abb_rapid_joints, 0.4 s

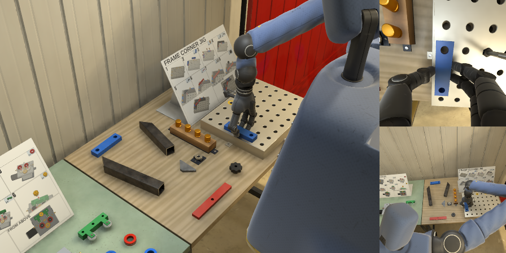R joints 97 65 -122 122 -67 -11 -126, 561 -409 68, 1 0 -100, 2 -100 0, 33, tips 0 -28 176, 15 28 178, -15 28 178. Torso joints 820. Base. Camera -215 821 1238, 50 -60 -63, -76 -64 0
MoveAbsJ [97.2,64.8,-121.6,122.4,-66.7,-11.0,-126.4], vmax, fine, tool0;
g_MoveTo 32.8;
Set_thumb [0.0,-27.7,176.0];
Set_index [15.2,27.7,177.9];
Set_middle [-15.2,27.6,177.9];
Set_torso [820.2];
Set_base [0.0,0.0,0.0];

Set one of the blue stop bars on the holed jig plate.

MoveAbsJ [98.5,64.7,-120.5,123.3,-68.6,-10.1,-123.5], vmax, fine, tool0;
g_MoveTo 53.6;
Set_thumb [0.0,-40.2,176.1];
Set_index [15.2,38.3,177.9];
Set_middle [-15.2,38.3,177.9];
